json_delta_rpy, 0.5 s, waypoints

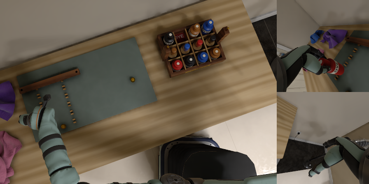R 418 -403 1053, 0 0 -100, 96 -30 0, 81, tips 13 -10 103, 18 89 104, 3 90 105. L 328 767 953, 0 0 -100, 11 -99 0, 20, tips 13 -22 104, 18 -55 105, 3 -55 105. Base. Camera 315 357 1978, 12 0 -99, 1 -100 0

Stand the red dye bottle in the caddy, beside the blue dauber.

{"right": {"position": {"x": 0.3, "y": -0.5, "z": -0.4}}, "left": {"position": {"x": 135.2, "y": -142.2, "z": 31.0}, "rotation": {"roll": -0.4, "pitch": 0.0, "yaw": -9.5}, "grip": 0.07, "thumb": {"thumb_x": 0.0, "thumb_y": -7.7, "thumb_z": -1.6}, "index": {"index_x": -0.4, "index_y": 4.3, "index_z": -0.7}, "middle": {"middle_x": 0.2, "middle_y": 3.4, "middle_z": -1.1}}, "base": {"forward": 0.2, "left": 0.0, "turn_left": 0.0}}
